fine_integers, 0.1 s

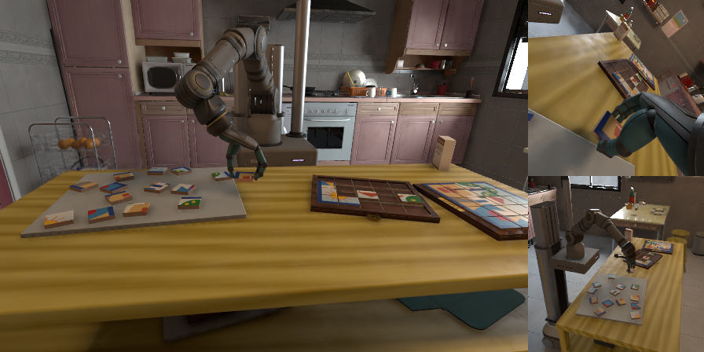R 500 -95 877, 0 0 -100, 12 99 0, 41, tips 12 11 104, 18 64 105, 3 64 105. Base. Camera 1129 -132 1095, -94 12 -33, 12 99 2
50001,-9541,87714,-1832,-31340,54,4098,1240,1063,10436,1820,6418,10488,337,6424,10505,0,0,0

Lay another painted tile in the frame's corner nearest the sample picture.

50384,-2978,88388,-6307,-30738,187,2641,1238,1539,10392,1811,6171,10452,356,6215,10418,-3,5,-1
